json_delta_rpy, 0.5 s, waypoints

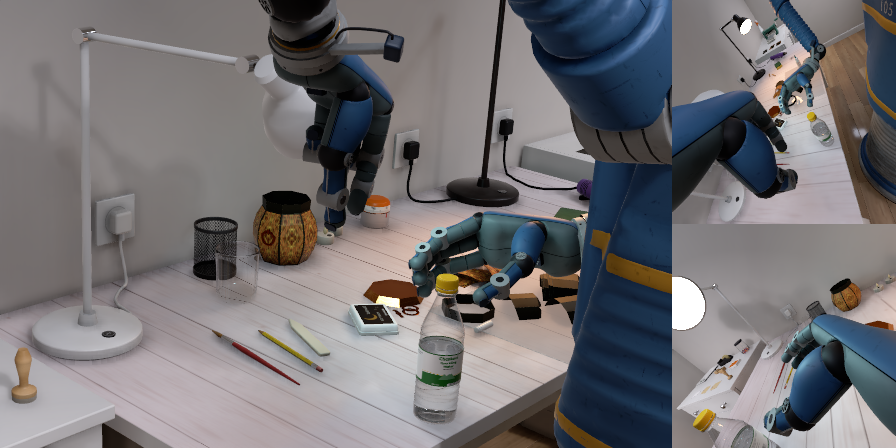R 473 -70 906, 9 93 -35, 100 -8 3, 104, tips 27 10 198, 37 140 200, 7 140 200, -22 141 194. L 419 260 1107, 2 2 -100, -34 94 1, 23, tips 27 -40 197, 28 -108 199, 11 -70 118, -18 -65 106. Camera -443 1267 1528, 62 -71 -32, -74 -67 6

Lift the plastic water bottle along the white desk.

{"right": {"position": {"x": -82.1, "y": 43.2, "z": -51.3}, "rotation": {"roll": 20.0, "pitch": -0.1, "yaw": 0.0}, "grip": 0.68, "thumb": {"thumb_x": -0.4, "thumb_y": -0.3, "thumb_z": 0.0}, "index": {"index_x": 0.0, "index_y": 0.2, "index_z": 0.0}, "middle": {"middle_x": 0.0, "middle_y": 0.2, "middle_z": 0.0}, "ring": {"ring_x": 0.0, "ring_y": -0.2, "ring_z": 0.0}}, "left": {"position": {"x": -14.8, "y": -133.9, "z": -17.9}, "rotation": {"roll": -0.7, "pitch": 0.9, "yaw": -6.7}, "grip": 0.17, "thumb": {"thumb_x": -0.2, "thumb_y": 2.9, "thumb_z": 0.6}, "index": {"index_x": -0.8, "index_y": -4.1, "index_z": 0.5}, "middle": {"middle_x": -0.1, "middle_y": 0.0, "middle_z": 1.1}, "ring": {"ring_x": 0.0, "ring_y": -0.2, "ring_z": 1.3}}}
